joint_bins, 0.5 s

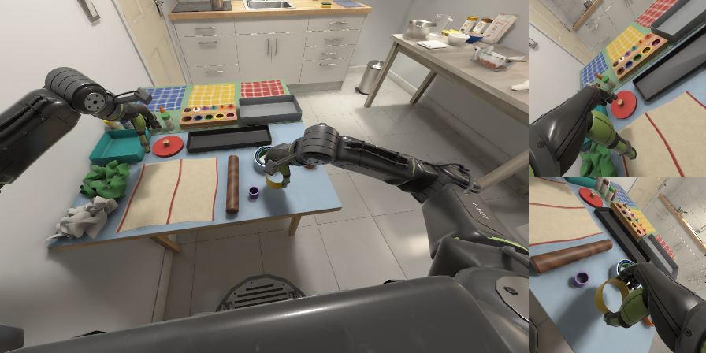R joints 60 43 -63 128 47 -84 51, 428 -96 86, -1 1 -100, 92 39 0, 67, tips 15 7 124, 22 89 125, 4 89 125, -12 84 122, -26 82 111. L joints 79 53 -68 94 61 -75 39, 582 281 153, -1 0 -100, -100 0 1, 96, tips 15 12 123, 21 -106 124, 4 -106 125, -13 -107 122, -28 -104 102. Torso joints 338. Base. Camera 96 -10 519, 60 -9 -79, -14 -99 0

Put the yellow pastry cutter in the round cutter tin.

142 118 128 82 148 150 85 137 128 128 128 128 128 128 128 128 128 128 128 128 128 128 128 128 128 128 128 128 128 128 255 128 128 128 128 128 128 128 128 128 128 128 128 128 128 128 128 128 128 128
